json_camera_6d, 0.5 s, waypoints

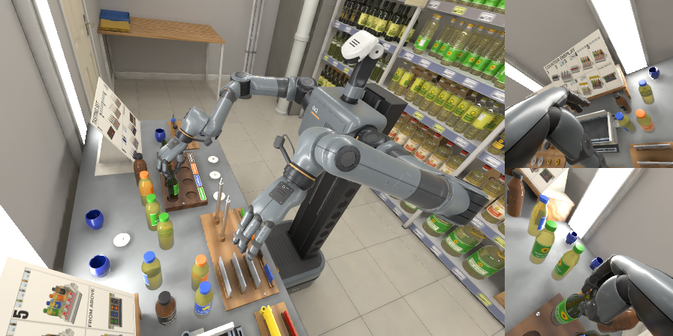R -299 18 906, -18 75 63, -73 32 -60, 12, tips 16 31 123, 25 60 124, 6 60 125, -14 42 56. L 15 133 539, -17 75 64, 68 -38 63, 96, tips 17 13 122, 29 -106 123, 6 -107 125, -18 -107 121. Base. Camera 815, 17 -75 -64
{"right": {"position": [-0.299, 0.018, 0.906], "rotation": [0.656, 0.572, -0.492, -0.732, 0.324, -0.600], "gripper": 0.012, "thumb": [0.016, 0.031, 0.123], "index": [0.025, 0.060, 0.124], "middle": [0.006, 0.060, 0.125], "ring": [-0.014, 0.042, 0.056]}, "left": {"position": [0.015, 0.133, 0.539], "rotation": [-0.712, -0.544, 0.444, 0.680, -0.380, 0.627], "gripper": 0.096, "thumb": [0.017, 0.013, 0.122], "index": [0.029, -0.106, 0.123], "middle": [0.006, -0.107, 0.125], "ring": [-0.018, -0.107, 0.121]}, "base": [0.000, 0.000, 0.000]}

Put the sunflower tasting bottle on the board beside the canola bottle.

{"right": {"position": [-0.305, 0.027, 0.913], "rotation": [0.659, 0.571, -0.490, -0.729, 0.323, -0.604], "gripper": 0.000, "thumb": [0.020, 0.055, 0.113], "index": [0.024, 0.047, 0.119], "middle": [0.006, 0.047, 0.118], "ring": [-0.013, 0.042, 0.056]}, "left": {"position": [0.015, 0.133, 0.539], "rotation": [-0.712, -0.544, 0.444, 0.680, -0.380, 0.627], "gripper": 0.096, "thumb": [0.017, 0.013, 0.122], "index": [0.029, -0.106, 0.123], "middle": [0.006, -0.107, 0.125], "ring": [-0.018, -0.107, 0.121]}, "base": [0.000, 0.000, 0.000]}
